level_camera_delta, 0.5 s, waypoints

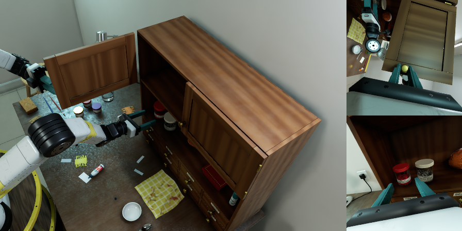R -74 1014 879, 72 26 65, 67 0 -74, 70. L -409 767 788, 82 -1 -57, 0 -100 1, 24. Camera 1989, 4 75 66, 100 -5 0

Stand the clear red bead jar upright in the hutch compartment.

R546508544 L500501500500500500477
